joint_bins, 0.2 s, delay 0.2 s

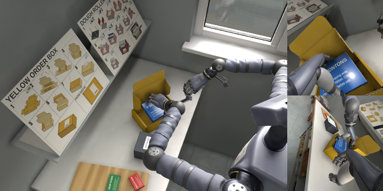R joints 64 78 -72 107 107 -45 -57, 506 -304 100, 27 1 -96, 34 94 11, 32, tips 15 23 124, 21 70 125, 4 70 126, -13 71 122, -27 73 109. L joints 80 6 -95 85 27 -64 80, 613 -122 94, 29 -10 -95, -91 28 -31, 96, tips 15 19 120, 21 -107 124, 4 -106 126, -13 -106 122, -27 -99 105. Torso joints 694. Base. Camera 117 689 1286, 38 -53 -76, -81 -59 0

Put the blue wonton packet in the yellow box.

128 129 128 129 128 128 128 86 128 128 128 128 128 128 128 128 128 128 128 128 128 128 128 126 135 127 138 110 129 136 254 129 133 126 128 124 127 128 124 127 128 126 127 128 128 127 128 128 128 128
